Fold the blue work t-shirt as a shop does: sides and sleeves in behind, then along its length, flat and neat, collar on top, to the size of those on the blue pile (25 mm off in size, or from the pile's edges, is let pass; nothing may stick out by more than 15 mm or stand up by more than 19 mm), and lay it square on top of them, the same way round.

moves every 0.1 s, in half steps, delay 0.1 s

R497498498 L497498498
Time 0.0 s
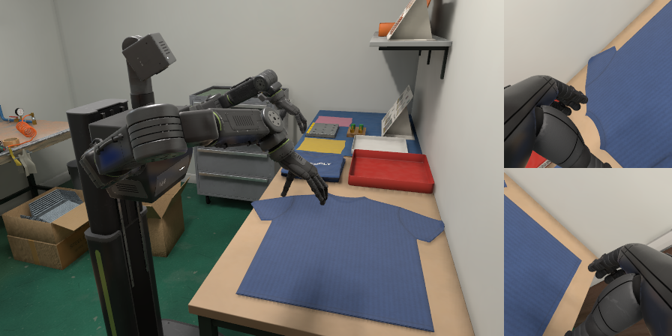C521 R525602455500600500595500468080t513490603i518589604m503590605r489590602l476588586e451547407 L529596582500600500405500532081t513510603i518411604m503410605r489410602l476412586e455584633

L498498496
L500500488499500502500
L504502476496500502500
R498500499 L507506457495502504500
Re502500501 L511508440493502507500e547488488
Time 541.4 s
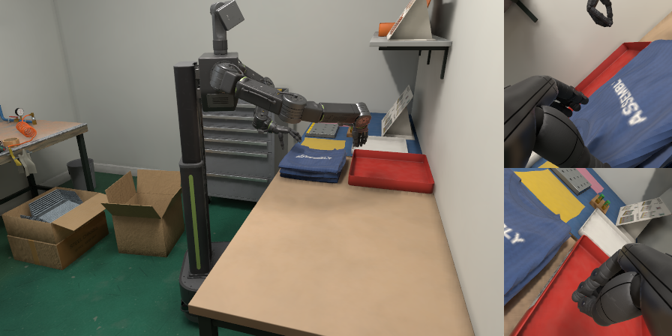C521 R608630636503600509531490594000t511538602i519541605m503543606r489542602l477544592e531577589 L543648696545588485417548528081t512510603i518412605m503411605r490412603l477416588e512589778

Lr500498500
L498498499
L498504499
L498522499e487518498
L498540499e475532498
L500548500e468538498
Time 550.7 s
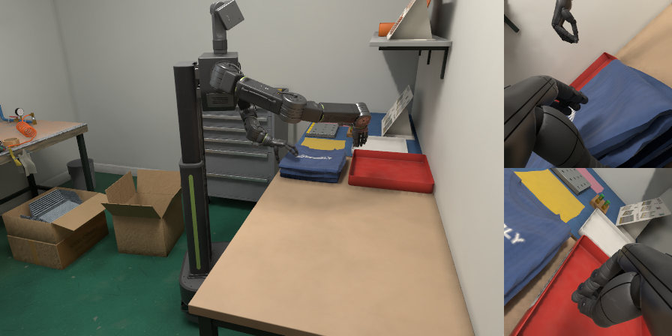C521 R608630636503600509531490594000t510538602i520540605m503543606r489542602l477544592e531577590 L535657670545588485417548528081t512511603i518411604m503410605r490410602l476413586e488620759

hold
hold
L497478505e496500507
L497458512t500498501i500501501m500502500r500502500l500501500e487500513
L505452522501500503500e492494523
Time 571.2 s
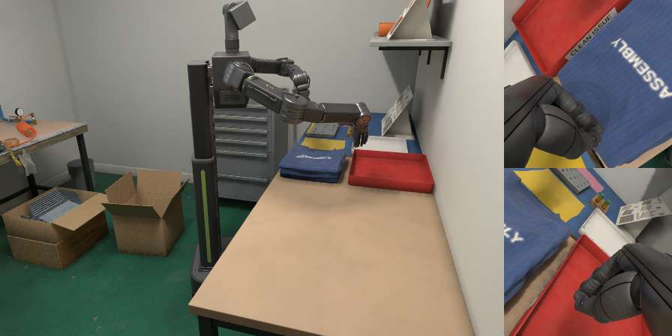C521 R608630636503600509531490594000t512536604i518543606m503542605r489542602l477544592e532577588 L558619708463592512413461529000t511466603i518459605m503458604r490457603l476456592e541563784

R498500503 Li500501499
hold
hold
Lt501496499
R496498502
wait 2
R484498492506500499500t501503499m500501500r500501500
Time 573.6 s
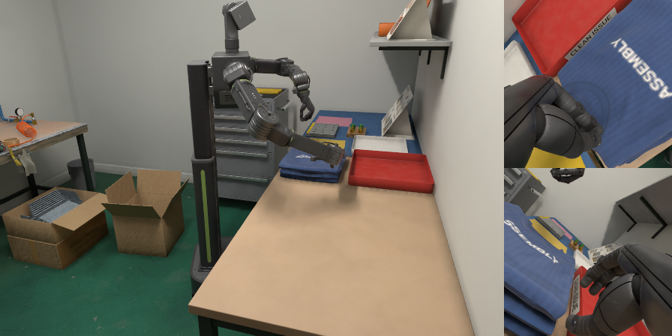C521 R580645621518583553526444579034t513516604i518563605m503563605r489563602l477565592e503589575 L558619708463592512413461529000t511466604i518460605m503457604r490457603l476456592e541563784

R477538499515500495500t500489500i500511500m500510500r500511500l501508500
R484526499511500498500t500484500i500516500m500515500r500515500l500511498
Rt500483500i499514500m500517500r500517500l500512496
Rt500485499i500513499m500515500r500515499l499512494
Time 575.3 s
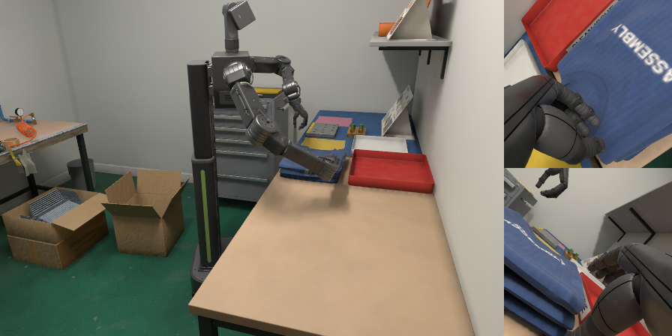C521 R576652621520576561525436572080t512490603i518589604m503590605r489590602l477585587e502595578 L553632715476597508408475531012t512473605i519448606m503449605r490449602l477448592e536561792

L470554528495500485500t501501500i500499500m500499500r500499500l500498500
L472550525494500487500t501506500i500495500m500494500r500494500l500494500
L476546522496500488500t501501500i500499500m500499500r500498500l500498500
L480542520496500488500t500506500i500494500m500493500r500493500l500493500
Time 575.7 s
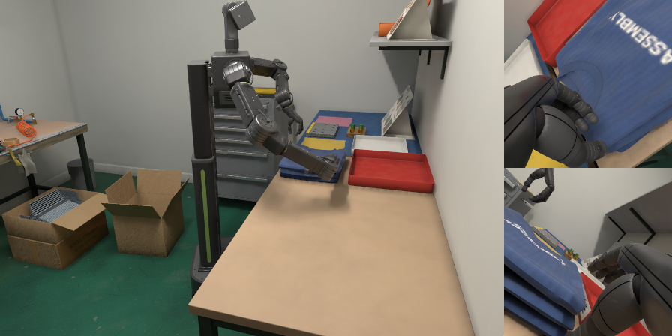C521 R576652621520576561525436572080t512490603i518589604m503590605r489590602l477585587e502595578 L548641719485599505406484531021t512477605i518444606m503444605r490444602l476442592e531568796

L482536517497500491500t500501500i500499500m500499500r500499500l500499500
L484530513497500491500t500506500i500494500m500494500r500494500l500494500
L486528510t500506500i500495500m500494500r500494500l500495500
L491534506e497516498
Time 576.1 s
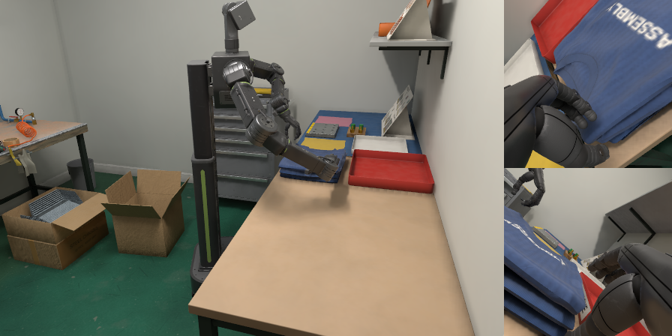C521 R576652621520576561525436572080t512490603i518589604m503590605r489590602l477585587e502595578 L546647722490599503406490532029t513481605i518440606m503440605r490439602l476437592e526573799

L495544504
L499546502
L499544502
L497540501
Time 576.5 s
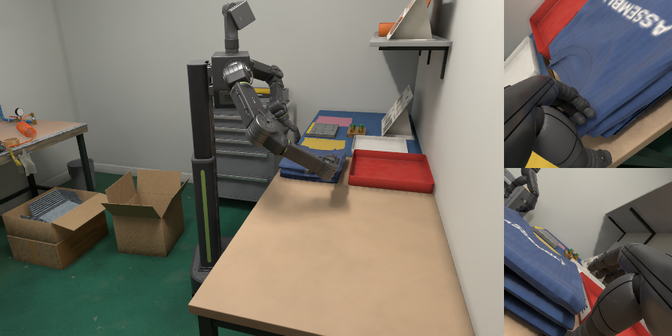C521 R576652621520576561525436572080t512490603i518589604m503590605r489590602l477585587e502595578 L545654723492600503406491532040t512487605i518435606m503434605r490434602l476433592e526576798

L496534502
L497526501
L497518501
L499514502i500499499
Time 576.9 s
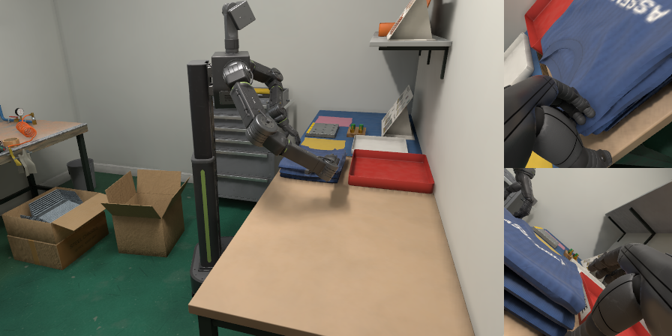C521 R576652621520576561525436572080t512490603i518589604m503590605r489590602l477585587e502595578 L545659723492600503406492532039t512487605i518435606m503434605r490434602l476433592e525580797

hold
Li500498500m501499501
hold
L497506501i500497501
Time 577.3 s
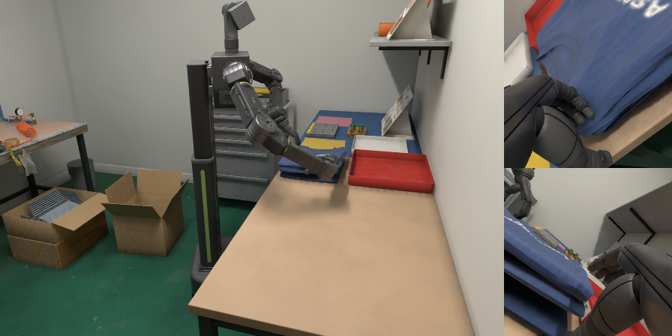C521 R576652621520576561525436572080t512490603i518589604m503590605r489590602l477585587e502595578 L545660723493600502405492532039t512487605i518436604m503436604r490434602l476433592e525580797

Lm500497501
Li500496501
hold
Li500496501m500496502
Li500495501
hold
Lm501496501
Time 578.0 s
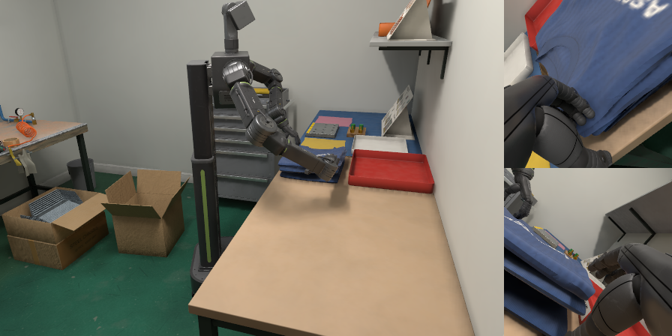C521 R576652621520576561525436572080t512490603i518589604m503590605r489590602l477585587e502595578 L545660723493600502405493532039t512487605i517436605m503435605r490434602l476433592e525581797

Li500495500
hold
Li500494500m500495501
hold
Li501494500
hold
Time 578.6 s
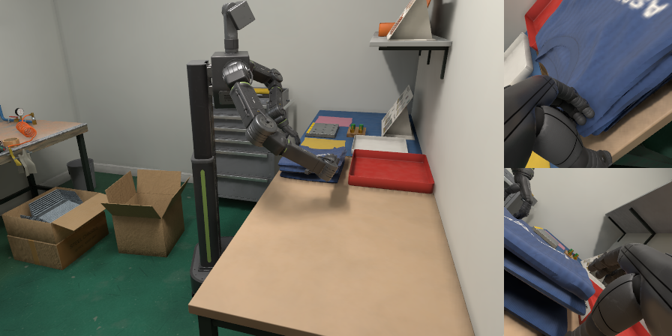C521 R576652621520576561525436572080t512490603i518589604m503590605r489590602l477585587e502595578 L545660723493600502405492532039t512487605i517435605m503435605r490434602l476433592e525581797

hold
hold
L499498502i501494501
L499488502m501495502
L499472502
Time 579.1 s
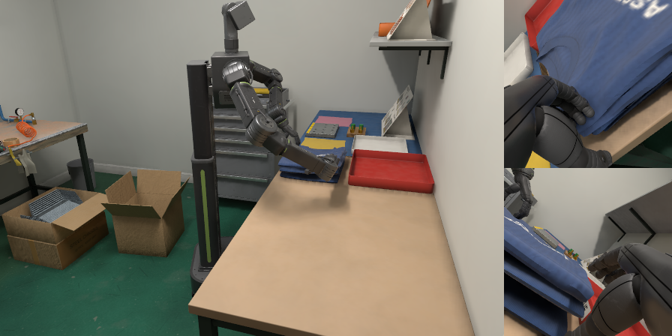C521 R576652621520576561525436572080t512490603i518589604m503590605r489590602l477585587e502595578 L545660723493600502405492532040t512487605i518434605m503434605r490433602l476433592e525580797

L499458502i500496501e506474506
L499446502e506466509
L497442501i499502500m499502499
L494448494i499505500m499504499
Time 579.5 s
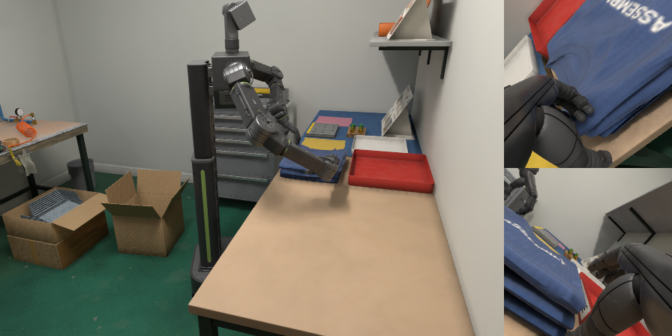C521 R576652621520576561525436572080t512490603i518589604m503590605r489590602l477585587e502595578 L545653723492600503405492532045t512487605i518429606m504430607r490433602l476433592e525577798

L493458486i500505499
L494474487m500502499
hold
hold
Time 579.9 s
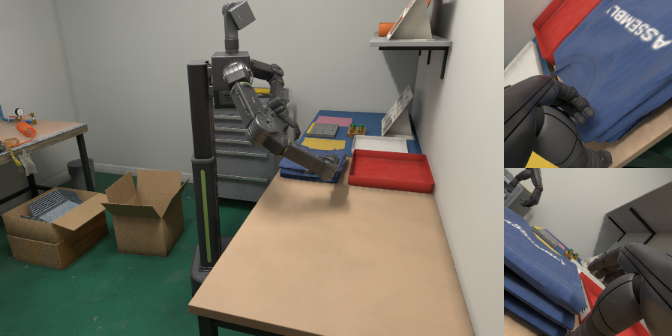C521 R576652621520576561525436572080t512490603i518589604m503590605r489590602l477585587e502595578 L544647721492600503405492532040t512487605i518435605m503434605r490433602l476433592e526574799

hold
hold
R497490498497500501500 L498488499t500502500i500497500m500497500r500498500l500497500
R496480495494500501500 L502474497501500503500t500503500
R494470491491500503500 L505460492503500507500t500506500i500494500m500495500r500495500l501496500
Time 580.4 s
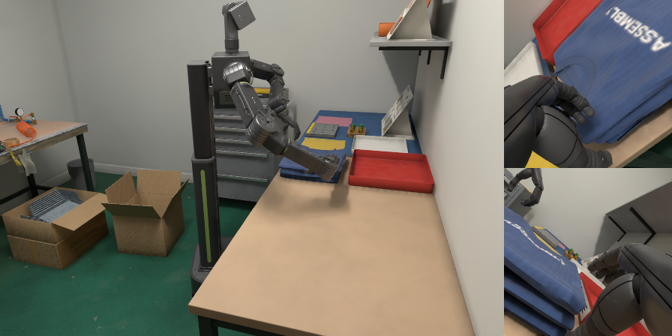C521 R576652620520577561525436573080t512490603i518589604m503590605r489590602l477585587e502595578 L544646721492600503406491532042t512488605i518433605m503433605r490433602l476431592e527574798

R493464488488500504500 L507452490502500508500t500503500i500498500m500498500r500498500
R493458488486500503500 L506448487503500509500t500507500i500494500m500494500r500493500l501496500e525460488
R492454487485500505500 L509444487503500509500t500502500i500498500m500498500r500498500l500497500
R492450487483500503500 L513440484505500511500t500507500i500493500m500493500r500493500l500495499
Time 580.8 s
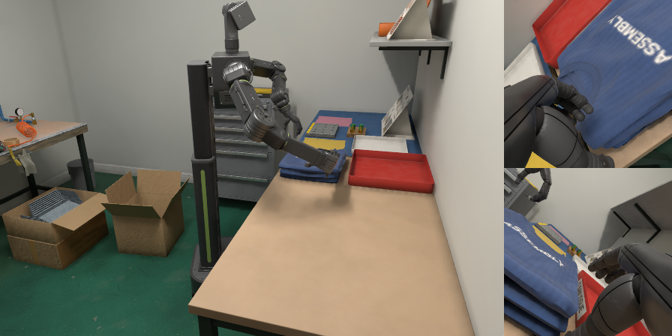C521 R575646618519581555526442577080t512490603i518589604m503590605r489590602l477585587e500589574 L546638719487599504406487531053t512494605i518428605m503428605r490427602l477426592e529569798

R491446489482500505500 L514438483504500512500t500503500i500497500m500497500r500497500
R492444490481500507500 L514436483504500512500t500508500i500493500m500492500r500492500l500493497e528440475
R493442493481500507500 L514436483505500515500t500503500i500497500m500497500r500497500l499496499e530426472
R492442495481500507500e497464486 L517436482505500515500t500507500i500492500m500492500r500493500l499494497e530416469
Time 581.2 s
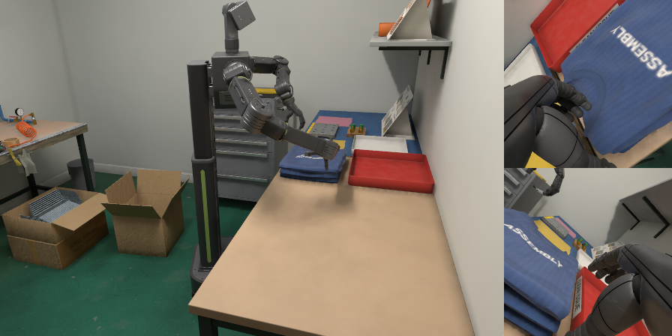C521 R574638616516587546528451583080t512490603i518589604m503590605r489590602l477585587e498580569 L548628716481598506407480531066t512500605i518422605m503421605r489421603l477421590e533562795

R493440496480500506500e489454483 L517438482505500515500t500503500i500496500m500496500r500497500l499496498e524416468
R493442496478500507500 L518442483504500512500t501506499i499495500m500493500r500493500l500494497e518428469
R493442496480500506500 L518446483504500512500i499497500m500496500r500496500l500496498
R491446499481500507500 L517450485504500512500t500505499i500496499m500495500r500495499l500497498
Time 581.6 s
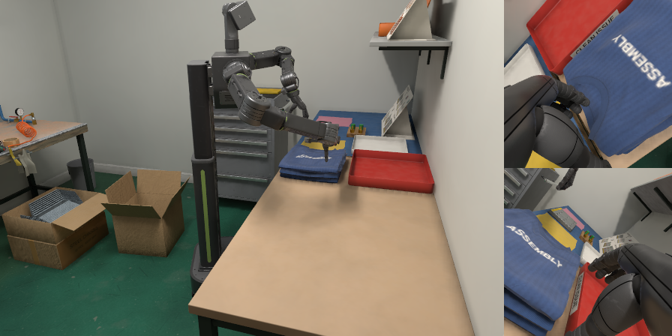C521 R573629615512593536529462588080t512490603i518589604m503590605r489590602l477585587e496572566 L551619713473596509409471530078t513506605i518415605m503415605r489414603l476415587e538548790

R493450500482500505500 L515454484504500512500m500498500r500498499e510456478
R494456501484500506500 L513460487503500509500t500503499i500497499m500497500r500497500l500498499e508462477
R494462501485500505500 L512466489502500508500
R496476502 L507478493501500506500m500499500
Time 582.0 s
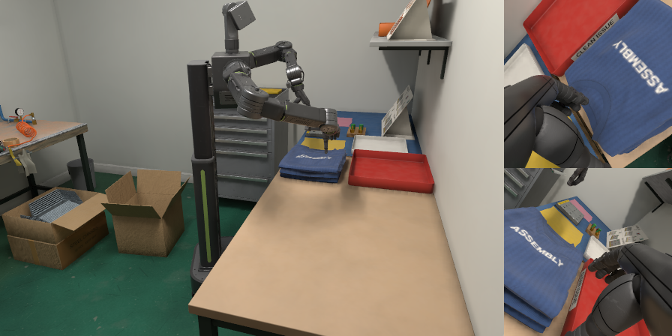C521 R572621614509596526531472591080t512490603i518589604m503590605r489590602l477585587e494566564 L553611710467594511411465529081t513510603i518412605m503411605r489410602l476412586e539541786

R496486502
L499496502
hold
hold
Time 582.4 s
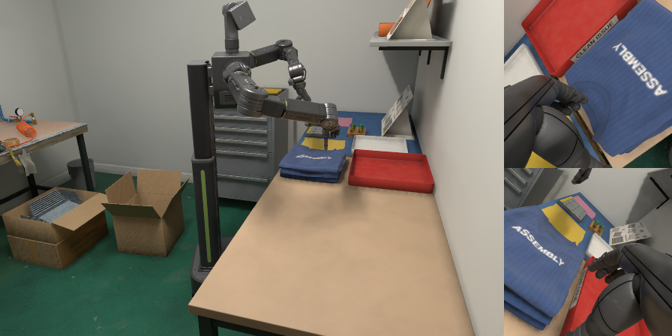C521 R572619614508597523531475592080t512490603i518589604m503590605r489590602l477585587e494565564 L554609709465593512412463529081t513511603i517411604m503410605r489410602l476412586e540539784

hold
hold
hold
L498500503
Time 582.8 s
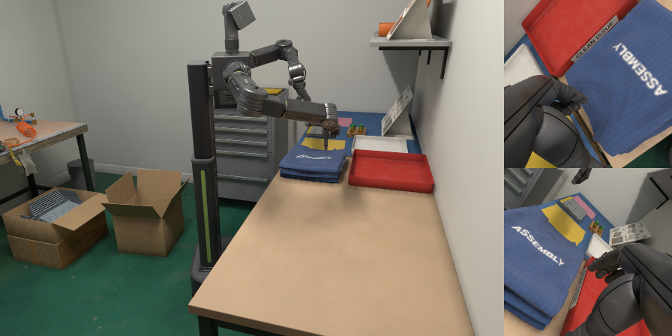C521 R572619614508597523531475592080t512490603i518589604m503590605r489590602l477585587e494565564 L554609709465593512412463529081t513511603i517411604m503410605r489410602l476412586e540539785

hold
hold
hold
hold
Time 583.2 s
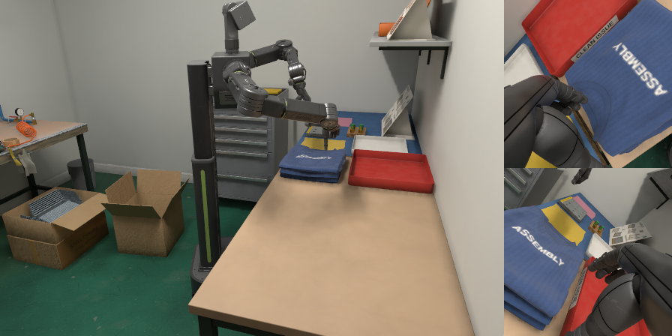C521 R572619614508597523531475592080t512490603i518589604m503590605r489590602l477585587e494565564 L554609710465593512412463529081t513511603i517411604m503410605r489410602l476412586e540539785

done
